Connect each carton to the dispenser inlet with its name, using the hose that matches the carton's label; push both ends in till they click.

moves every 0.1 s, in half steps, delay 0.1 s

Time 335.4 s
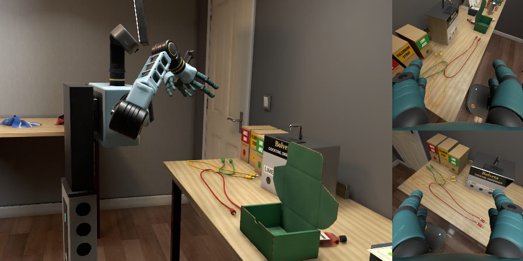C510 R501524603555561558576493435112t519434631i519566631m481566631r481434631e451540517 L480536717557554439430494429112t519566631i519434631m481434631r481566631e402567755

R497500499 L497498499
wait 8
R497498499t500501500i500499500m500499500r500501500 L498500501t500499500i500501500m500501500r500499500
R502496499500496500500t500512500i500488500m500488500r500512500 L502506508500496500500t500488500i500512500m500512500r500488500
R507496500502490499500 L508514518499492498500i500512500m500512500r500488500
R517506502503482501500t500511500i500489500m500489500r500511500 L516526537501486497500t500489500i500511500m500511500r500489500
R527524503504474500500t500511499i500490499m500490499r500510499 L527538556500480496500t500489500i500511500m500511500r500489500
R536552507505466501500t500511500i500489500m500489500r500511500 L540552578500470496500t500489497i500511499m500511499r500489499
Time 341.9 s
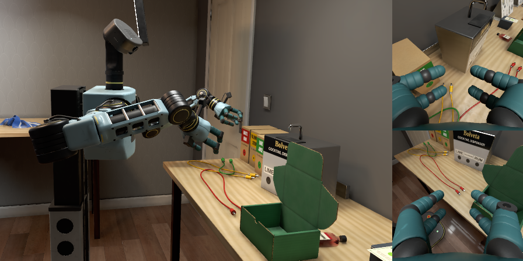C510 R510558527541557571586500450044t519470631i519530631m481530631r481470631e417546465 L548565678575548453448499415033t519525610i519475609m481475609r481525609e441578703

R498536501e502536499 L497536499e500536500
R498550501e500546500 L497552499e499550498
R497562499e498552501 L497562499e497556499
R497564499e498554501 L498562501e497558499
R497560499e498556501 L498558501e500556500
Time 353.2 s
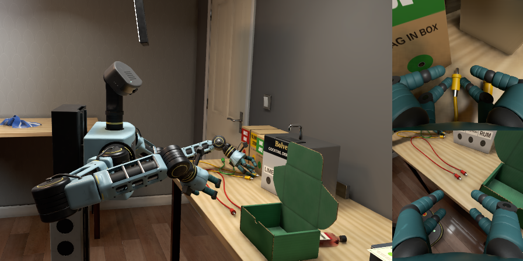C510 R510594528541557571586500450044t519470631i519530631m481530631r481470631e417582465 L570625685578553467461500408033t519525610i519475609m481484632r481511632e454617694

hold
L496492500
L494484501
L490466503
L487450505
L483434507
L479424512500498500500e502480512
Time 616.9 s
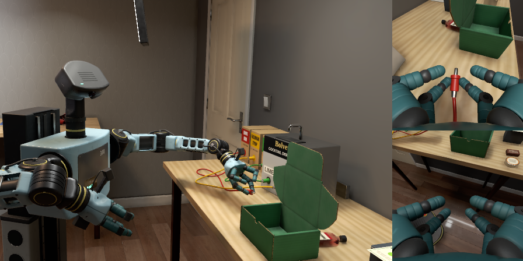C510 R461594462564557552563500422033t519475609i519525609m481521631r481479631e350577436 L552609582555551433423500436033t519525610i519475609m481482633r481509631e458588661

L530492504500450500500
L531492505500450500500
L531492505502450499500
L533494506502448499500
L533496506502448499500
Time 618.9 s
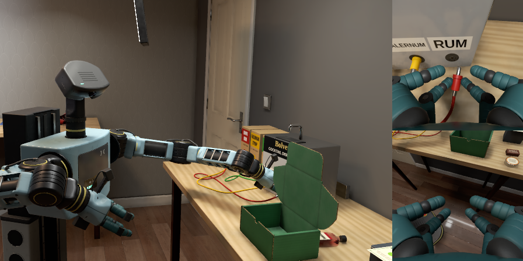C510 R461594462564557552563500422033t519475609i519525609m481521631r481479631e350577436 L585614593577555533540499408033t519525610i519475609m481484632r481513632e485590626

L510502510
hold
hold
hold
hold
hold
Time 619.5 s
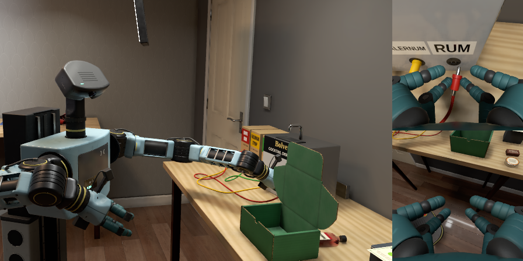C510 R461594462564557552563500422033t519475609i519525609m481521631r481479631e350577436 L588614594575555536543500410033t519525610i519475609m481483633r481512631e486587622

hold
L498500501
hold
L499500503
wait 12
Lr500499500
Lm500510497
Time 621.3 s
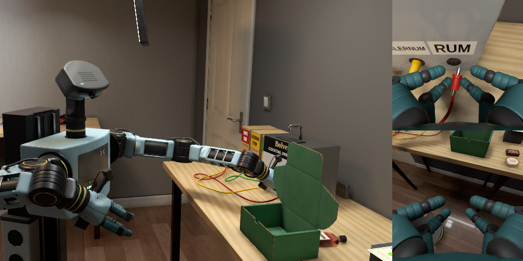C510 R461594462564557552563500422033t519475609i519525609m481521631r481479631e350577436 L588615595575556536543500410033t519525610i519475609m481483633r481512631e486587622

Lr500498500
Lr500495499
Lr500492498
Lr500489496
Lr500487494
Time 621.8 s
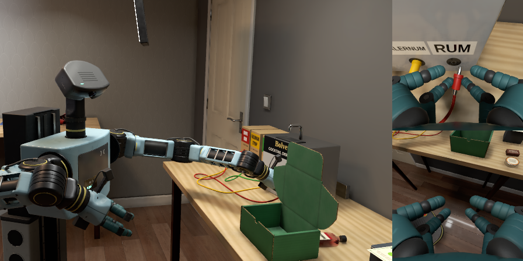C510 R461594462564557552563500422033t519475609i519525609m481521631r481479631e350577436 L588615595575556536543500410033t519525610i519475609m481485632r481514632e486587622

hold
L498498501500498500500
hold
hold
hold
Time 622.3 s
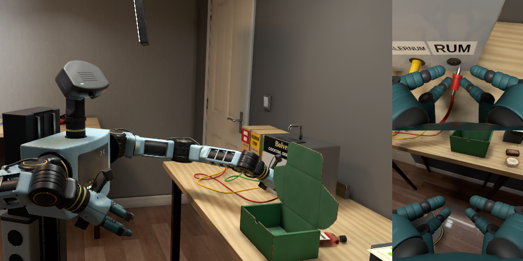C510 R461594462564557552563500422033t519475609i519525609m481521631r481479631e350577436 L588615594575556536544500410033t519525610i519475609m481483633r481511631e486587622

L494504497501500497500
L488510491500500496500e501500502
L481520483502500492500e500498504
L478528478504498491500e500498500
L481532479504498491500e499498498
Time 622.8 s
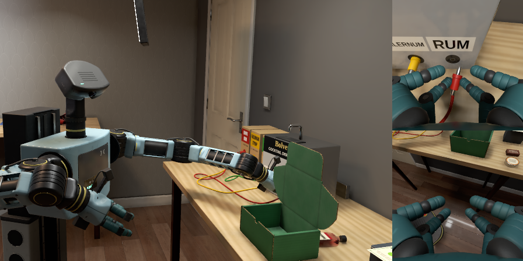C510 R461594462564557552563500422033t519475609i519525609m481521631r481479631e350577436 L587616593576554537544500410033t519525610i519475609m481483633r481511631e486587622

L486532483504500491500e501504495
L491532489503500494500e502502492
L495530491502500496500e503500489
L497524495e503498489
L498516497501500497500e504494491
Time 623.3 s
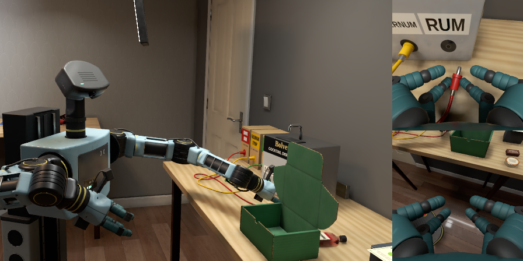C510 R461594462564557552563500422033t519475609i519525609m481521631r481479631e350577436 L584623589579548539544500410033t519525610i519475609m481483633r481511631e486588621

L497510499e503500494
L498504501e501500497
hold
hold
hold
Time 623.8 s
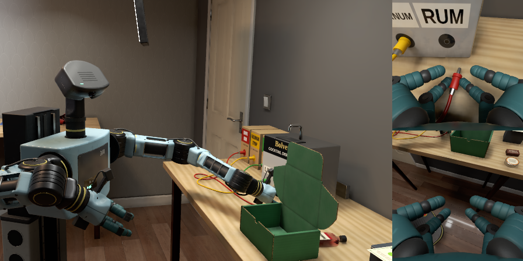C510 R461594462564557552563500422033t519475609i519525609m481521631r481479631e350577436 L584625589579547539544500410033t519525610i519475609m481482633r481510630e486587621

Lr500501501
Lr500502502
Lr500502503
hold
Lr500496500
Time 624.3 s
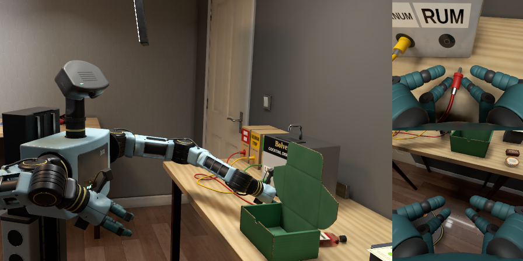C510 R461594462564557552563500422033t519475609i519525609m481521631r481479631e350577436 L584625589579547539544500410033t519525610i519475609m481485632r481514632e486587621

Lr500493497
hold
hold
Lr500497498
Lr500494497
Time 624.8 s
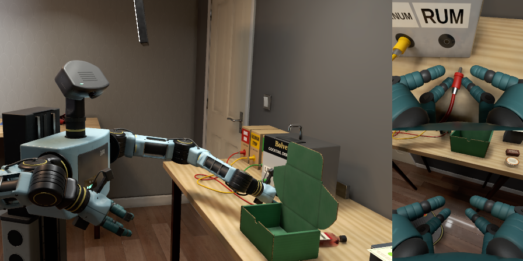C510 R461594462564557552563500422033t519475609i519525609m481521631r481479631e350577436 L584625589579547539544500410033t519525610i519475609m481485632r481514633e486587621

Lm500506498r500492496
Lm500509497r500489495
Lm500512496r500486494
Lm500515494r500484494
Lm500518492
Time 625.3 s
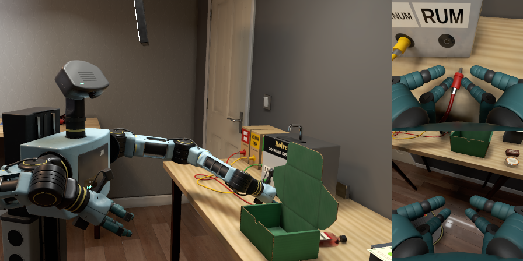C510 R461594462564557552563500422033t519475609i519525609m481521631r481479631e350577436 L584625589579547539544500410033t519525610i519475609m481485632r481514631e486587621

Lm500519492
hold
hold
hold
hold
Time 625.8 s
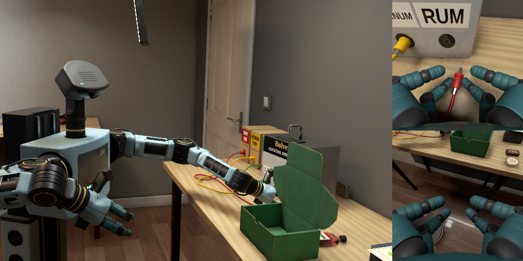C510 R461594462564557552563500422033t519475609i519525609m481521631r481479631e350577436 L584625589579547539544500410033t519525610i519475609m481486632r481513631e486587621

hold
hold
hold
hold
hold
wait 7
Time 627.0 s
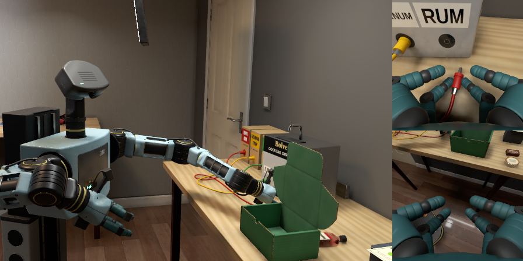C510 R461594462564557552563500422033t519475609i519525609m481521631r481479631e350577436 L584625589579547539544500410033t519525610i519475609m481486632r481513631e486587621

hold
hold
hold
hold
hold
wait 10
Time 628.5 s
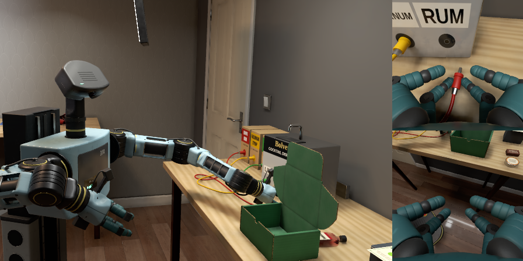C510 R461594462564557552563500422033t519475609i519525609m481521631r481479631e350577436 L584625589579547539544500410033t519525610i519475609m481486632r481513631e486587621

hold
hold
hold
hold
hold
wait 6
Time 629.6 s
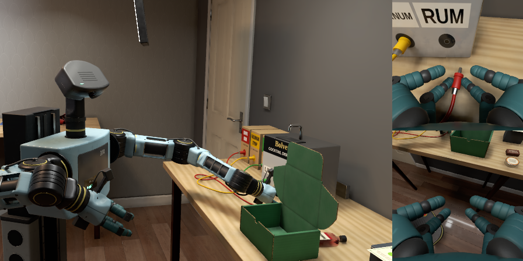C510 R461594462564557552563500422033t519475609i519525609m481521631r481479631e350577436 L584625589579547539544500410033t519525610i519475609m481486632r481513631e486587621

hold
hold
hold
hold
hold
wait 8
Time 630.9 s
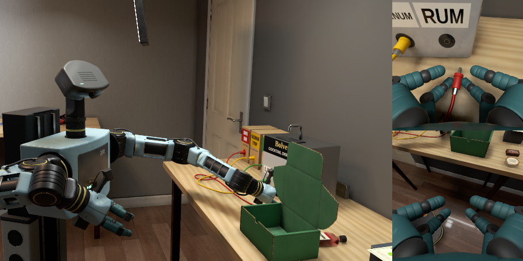C510 R461594462564557552563500422033t519475609i519525609m481521631r481479631e350577436 L584625589579547539544500410033t519525610i519475609m481486632r481513631e486587621

hold
hold
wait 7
L498494501498498501500
L499486503e504484495
L499474505498494504500e505474493
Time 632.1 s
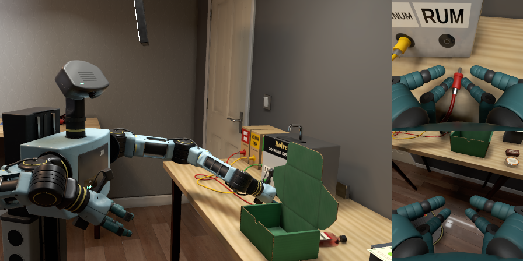C510 R461594462564557552563500422033t519475609i519525609m481521631r481479631e350577436 L584625589579547539544500410033t519525610i519475609m481486632r481513631e486587621

L499464510497492506500e503470494
L499460519495486507500
L503460529496482509500
L506466535496478509500
L510472533495478507500
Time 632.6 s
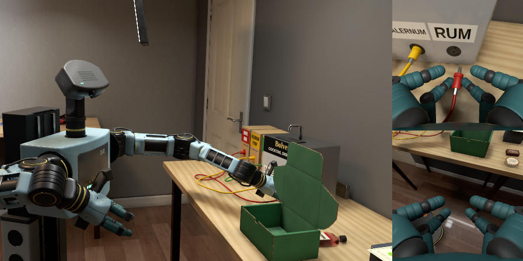C510 R461594462564557552563500422033t519475609i519525609m481521631r481479631e350576436 L584618592573552544552500414033t519525610i519475609m481486632r481513632e487582619

L510480526498482504500
L510486517498488501500
hold
L501496506500496500500
hold
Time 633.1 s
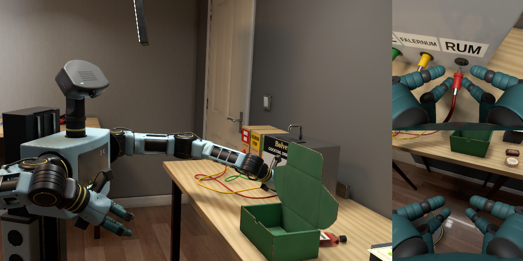C510 R461594462564557552563500422033t519475609i519525609m481521631r481479631e350576436 L587615597567555550560500420033t519525610i519475609m481486632r481513632e488580615

hold
L498498501
hold
hold
hold
hold
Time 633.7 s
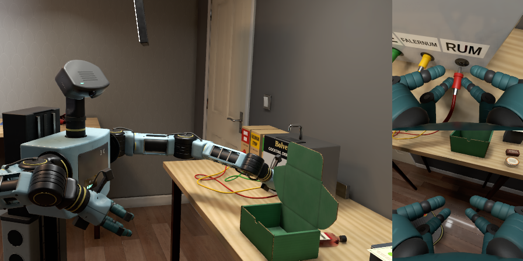C510 R461594462564557552563500422033t519475609i519525609m481521631r481479631e350576436 L587615597567555551560500420033t519525610i519475609m481486632r481513632e488580614

hold
hold
hold
hold
hold
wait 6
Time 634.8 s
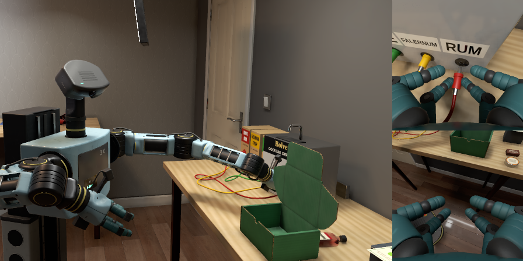C510 R461594462564557552563500422033t519475609i519525609m481521631r481479631e350576436 L587615597567554551560500420033t519525610i519475609m481486632r481513632e488580614

hold
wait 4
L505500504498500504500
L513502506494500506500
L516502507494500506500
L514500508
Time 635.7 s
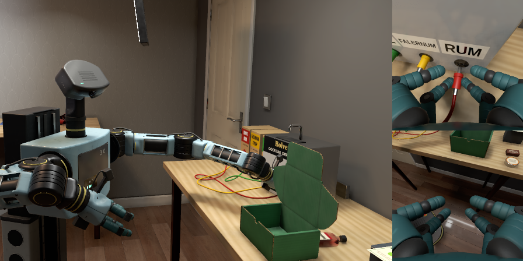C510 R461594462564557552563500422033t519475609i519525609m481521631r481479631e350576436 L588615597566557550560500420033t519525610i519475609m481486632r481513632e488580613

L508498507
L508498507
L506498506
L506498506
hold
